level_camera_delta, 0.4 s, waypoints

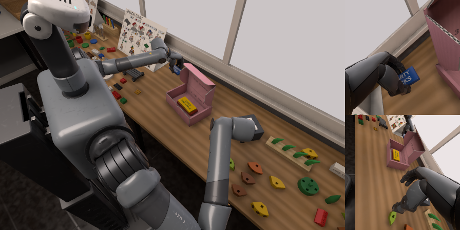R 199 726 443, 1 100 -7, -4 7 100, 67, tips 17 5 124, 27 88 125, 6 89 125, -16 89 121. L 25 795 993, 6 100 -1, -79 4 -61, 40, tips 17 -15 124, 26 -71 124, 6 -72 124, -15 -72 122. Base. Camera 1710, 0 79 62, 100 0 0

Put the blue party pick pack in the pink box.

R498499500500500500501t500500500i500500500m500501500r500500500 L413489428500503500485t500489499i499506499m500502500r500502499 B500500501
